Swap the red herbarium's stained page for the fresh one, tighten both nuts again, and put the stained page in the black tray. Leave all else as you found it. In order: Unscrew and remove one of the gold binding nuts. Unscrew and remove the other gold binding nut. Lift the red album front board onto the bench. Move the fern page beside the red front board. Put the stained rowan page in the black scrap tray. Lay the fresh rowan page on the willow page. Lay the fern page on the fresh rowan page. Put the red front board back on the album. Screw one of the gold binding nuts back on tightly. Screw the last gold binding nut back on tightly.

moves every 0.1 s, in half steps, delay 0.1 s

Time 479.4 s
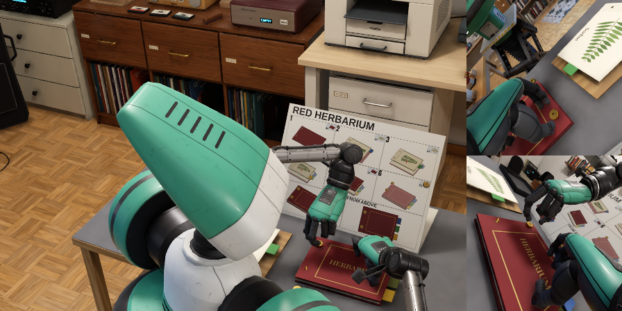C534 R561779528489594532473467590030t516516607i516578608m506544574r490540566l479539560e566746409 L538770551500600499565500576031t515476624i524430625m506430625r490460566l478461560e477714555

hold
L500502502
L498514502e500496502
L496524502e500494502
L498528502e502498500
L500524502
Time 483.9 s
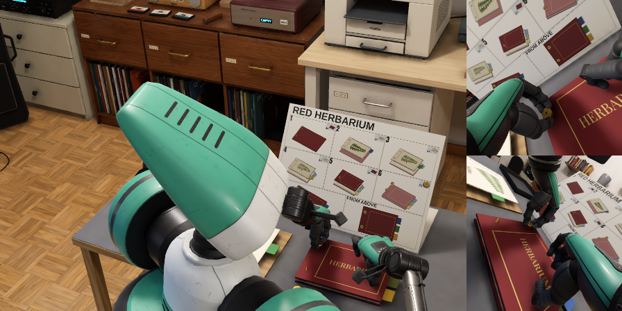C534 R561779528489594532472467590030t516516607i516578608m506544574r490540566l479539560e566746409 L537776551500600500454500411014t515468624i524440625m506440625r490457556l478458551e444723556

Rt500499500 L502500498500570502500t500501500i500498500m500498500
Rt500499500 L500500498500600500500t500501500i500497500m500498500
L498500500498608500500t500502500i500497500m500498500e440442504
L496500502498602500500t500506500i500494500m500493499r500501502l500501501
Rt501500500 L500500504498594498500i500494500m500493499r500502506l501502506
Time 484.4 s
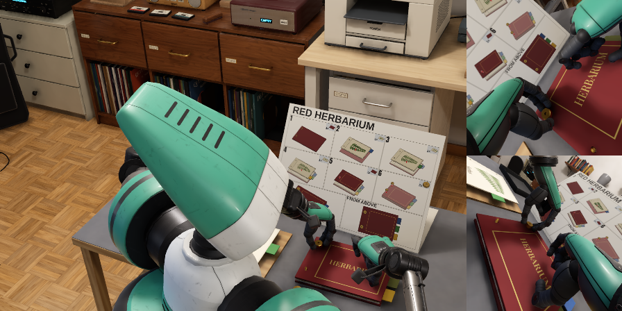C534 R561779528489594532473467590030t515516607i516578608m506544574r490540566l479539560e566746409 L537776551499600500408499462020t515471624i524436625m506436626r490457556l478458551e431712558

L500500504500588498500m501495500r500502504l500501504
L500500506500584498500t500501500m501499500r500503504l500501503
L500500504500584500500r500502504l500500502
L502500504498586500500m500501500
L502500500498594500500e556520508
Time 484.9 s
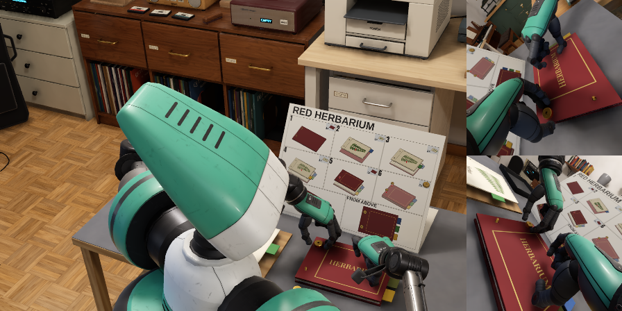C534 R561779528489594531472467590029t516516607i516578608m506544574r490540566l479539560e566746409 L537776551499600501407499537030t515476624i524431625m507430625r490461563l478460556e435713558

L502500500498606500500r500500502l500500502
L502500500500616500500
L502500502500620500500r500499501
L502502500500620502500r500499501l501500501e614508494
Rt500499500 L502500500500618504500
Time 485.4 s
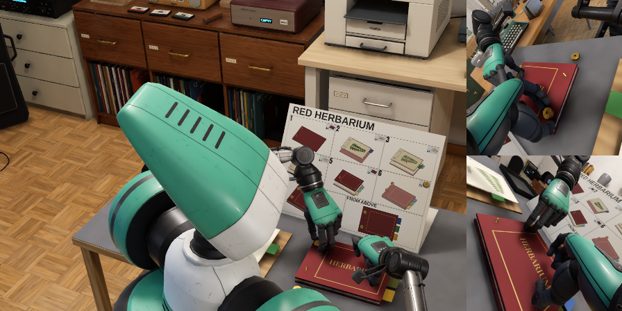C534 R561779528489594531472467590029t516516607i516578608m506544574r490540566l479539560e566746409 L537776552501600500478500598030t515476624i524431625m506431625r490460565l478460558e458718558

L502500502502618502500e606488484
L500500502502618502500l500501501
L500500502504590502500
L500500500502544504500
L498500502502512504500
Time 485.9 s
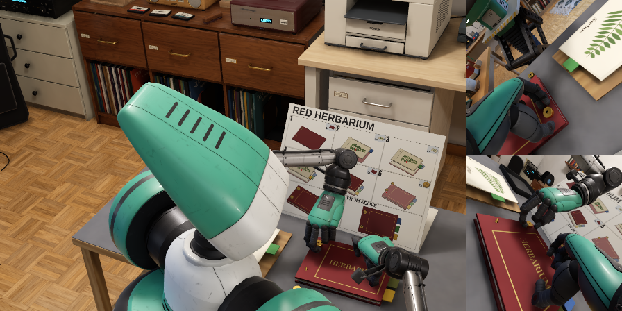C534 R561779528489594532473467590029t516516607i516578608m506544574r490540566l479539560e566746409 L538776551501600499564500577030t515476624i524431625m506431625r490460566l479461560e476716554

hold
Rt501499500
L500500500502496500500t500495500i500506500m500506500
L500500500502494500500t500490500i500510500m500510500
L500502500500492500500t501495499i500502499m500502499r500500499l500500499
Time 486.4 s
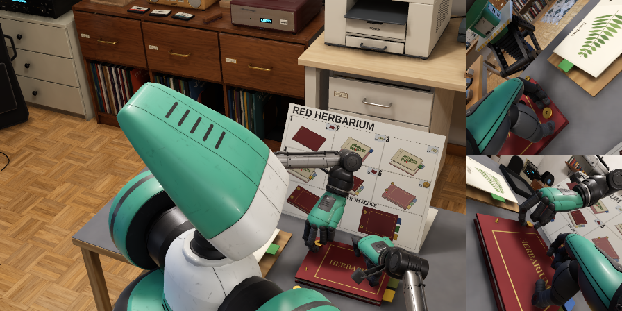C534 R561779528489594532473467590030t516516607i516578608m506544574r490540566l479539560e566746409 L537775551500600500564500577025t515473624i524434625m506434625r490460566l478461560e476716554

L500502500500490500500t501500500i500502500m500501500r499500500l501500500
L500500502500490500500t500498499i499503499m500502499
L500500500500490500500t501490498i499508499m500507499r500500498l500499498
L500500500500464500500t501483495i499510497m499510497r501500497l501500497
L500500500500424500500t502482494i499510497m499510496l501500497e446504514
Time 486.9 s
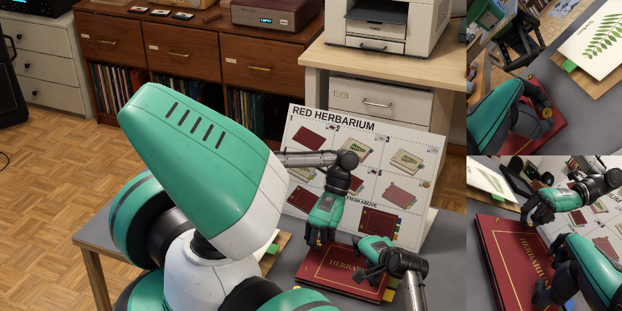C534 R561779528489594532472467590030t516516607i516578608m506544574r490540566l479539560e566746409 L537776551500600500556500583015t515469624i524439625m507438625r490460565l479461558e474717555

L500500502498396498500t502482494r500500497l501499497
L500500502498386498500r500500497l501500497e400498518
L500500500498384498500i498509497l500500498
L500500500500384500500r500500497l500500498
L500500500500384498500
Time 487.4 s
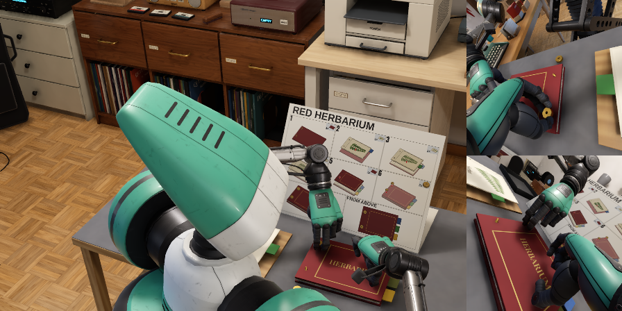C534 R561779528489594532472467590030t516516607i516578608m506544574r490540566l479539560e566746409 L537776551500600500468500595013t515468624i524440625m506439625r491460561l479461554e450716559

L500500500500384498500e402468498
L500500500498392498500m500508497r500499498l500499498
L500500500498404498500
L500500498500412498500
L500500498500416498500r499499499l500499499
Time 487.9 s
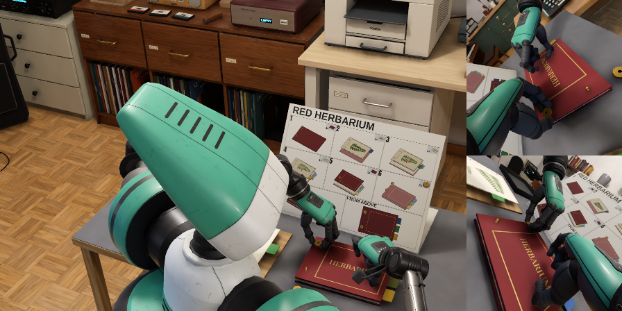C534 R561779528489594532472467590030t516516607i516578608m506544574r490540566l479539560e566746409 L537776551499600500405499530013t515468624i524440625m506439625r491459558l479459552e432710558

L500500496500418500500
L500500496500416500500e496530492
L502500498500404500500m500509496r500499499
L502502498500392500500e536564492
L502500500500384500500
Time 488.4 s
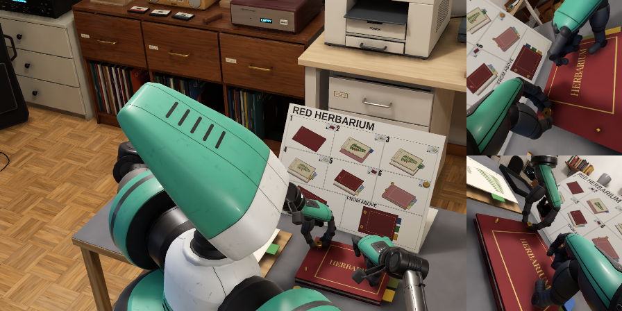C534 R561779528489594531472467590030t516516607i516578608m506544574r490540566l479539560e566746409 L537776551500600499412500453013t514467623i524440625m506439625r490458556l478458551e433717557

L502500500500392500500
L502500500502432502500
hold
hold
Lr500499500
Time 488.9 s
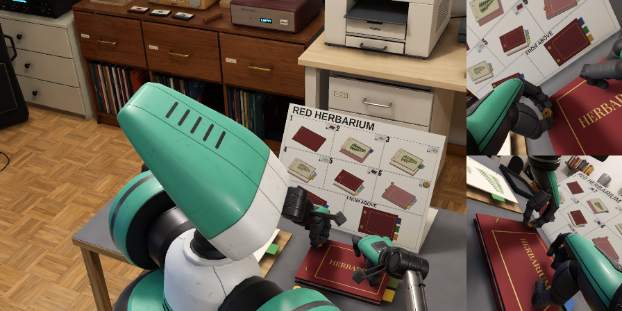C534 R561779528489594532472467590030t516516607i516578608m506544574r490540566l479539560e566746409 L537776551501600500454500411013t514468624i524440625m507439625r490458556l478458551e443726555

L500500500500504502500t502492498i499504499m500504498
L500500500500514500500t500501500i500499500m500499500r500501500
L500500500500552500500r500501500
L500500500500592502500t500501500i500499500m500498500
L498500500498610502500t500502500i500498500m500498500
